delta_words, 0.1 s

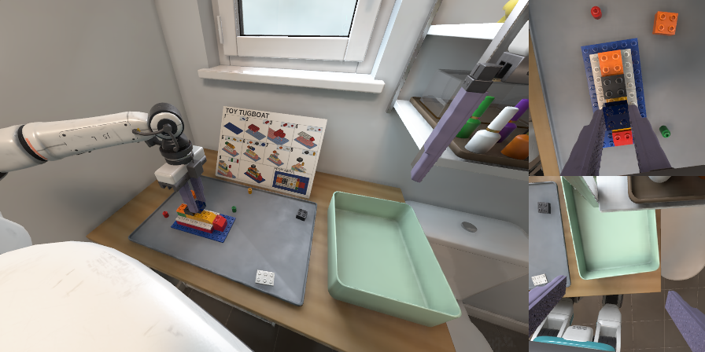R 281 156 161, 0 100 0, 85 0 -52, 128. L -203 407 354, 0 100 0, 29 0 96, 30. Base. Head 31 40. Camera 515, 0 64 77, 100 0 0

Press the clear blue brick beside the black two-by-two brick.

L down 4 away 1 tipaway 0 close 12
